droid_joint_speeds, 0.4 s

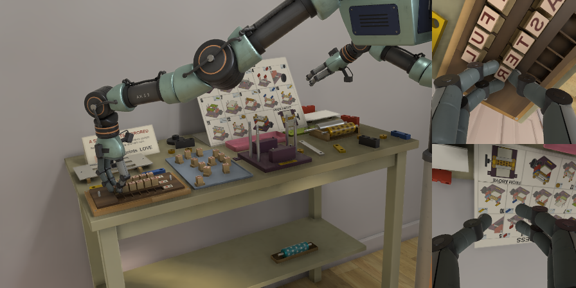R joints -25 2 140 0 -61 -87, 454 -242 205, 82 -1 -58, 2 100 1, 29, tips 0 -24 146, 12 22 147, -12 22 147. L joints 41 33 33 28 -78 -19, 554 557 40, 7 -4 -100, -99 -16 -6, 6, tips 0 13 145, 12 -14 146, -12 -7 144. Torso joints 837. Base. Camera -429 1104 479, 69 -65 -30, -70 -71 -7

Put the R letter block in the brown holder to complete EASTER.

[-0.01, 0.00, 0.00, 0.00, 0.00, 0.00, 0.77, 0.000, 0.000, 0.000, 0.000, 0.000, 0.000, 0.000, 0.000, 0.000, -0.11, 0.04, 0.30, 0.06, -0.18, 0.10, 0.89, 0.000, 0.017, 0.003, 0.000, -0.016, 0.004, 0.000, -0.010, 0.001, 0.000, 0.000, 0.000, 0.000]
